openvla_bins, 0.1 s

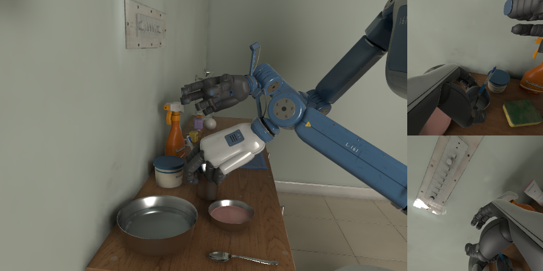R -12 -117 838, -43 32 -84, -87 9 48, 56, tips 21 28 177, 34 105 178, 9 105 178, -14 58 94, -30 56 85. L 11 103 824, -26 66 70, 91 -9 41, 64, tips 22 -22 177, 33 -107 178, 9 -107 178, -14 -61 80, -31 -60 73. Camera 413, 4 -96 -29

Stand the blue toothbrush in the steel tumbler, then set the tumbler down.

128 128 128 128 128 128 104 128 128 128 128 128 128 128 128 128 128 128 128 128 128 128 128 128 128 128 128 128 94 126 136 129 128 124 130 128 125 130 128 128 128 128 128 128
